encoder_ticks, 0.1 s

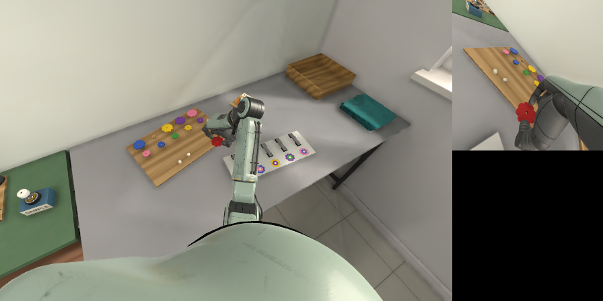R joints -18 26 97 34 -102 -50, 575 283 64, 0 1 -100, 15 99 1, 25, tips 23 25 129, 22 86 131, 8 54 76, -13 51 67. Torso joints 570. Base. Head 24 54. Camera 97 30 741, 54 24 -81, 41 -91 0
1849,2347,3152,2436,883,1478,25,23,25,129,22,86,131,8,54,76,-13,51,67,570,0,0,2048,2322,2663

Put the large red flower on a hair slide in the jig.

1908,2329,3179,2432,869,1481,10,23,31,127,23,77,128,8,54,76,-13,51,67,570,0,0,2048,2321,2663
